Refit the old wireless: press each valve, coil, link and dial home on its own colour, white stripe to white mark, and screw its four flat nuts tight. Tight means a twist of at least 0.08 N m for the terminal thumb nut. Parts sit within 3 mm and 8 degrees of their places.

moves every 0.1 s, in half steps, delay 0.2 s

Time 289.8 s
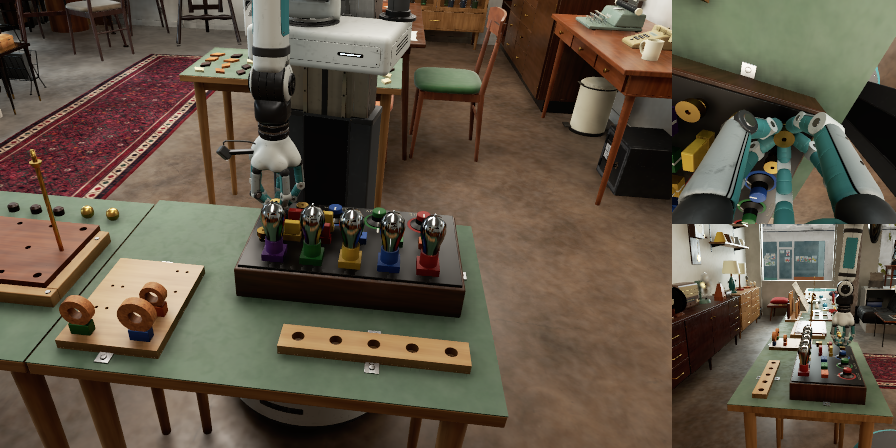C532 R478635487500600500577500564019t500483645i516495646m510514645r490514645l483495646e480472504

R498502501500604500500
R498502501500606500500
R498502501500606500500
R498502501500606500500
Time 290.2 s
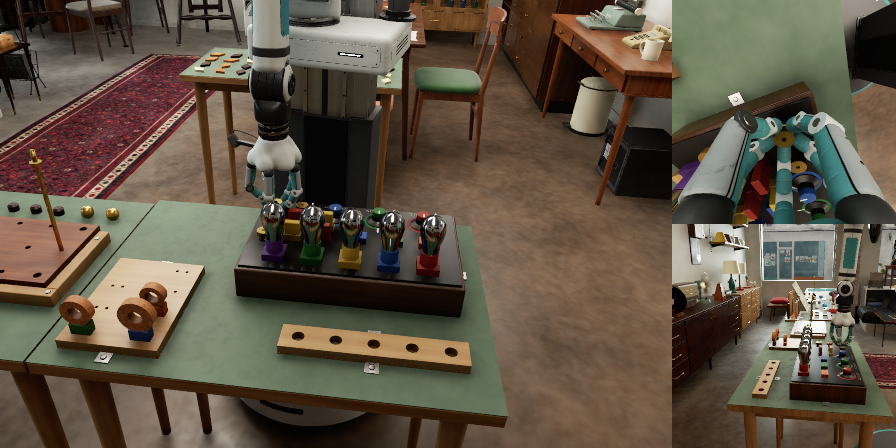C532 R478635487500600500600500495019t500483645i516495646m510514645r490514645l483495646e480472504

R498502501500604500500
R498502501500604500500
R498502501500606500500
R498502501500606500500
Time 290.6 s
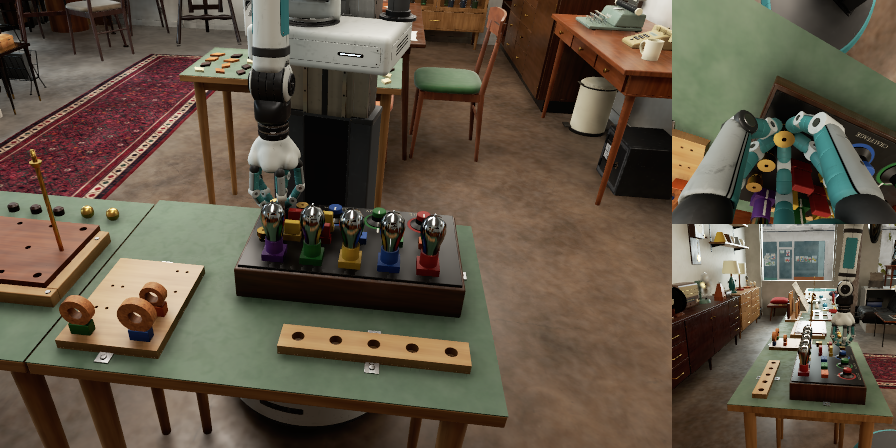C532 R478635487500600500568500427019t500483645i516495646m510514645r490514645l483495646e480472504

R498502501500604500500
R498502501500604500500
R498502501500606500500m487483487l522507485
R498502501498606501500
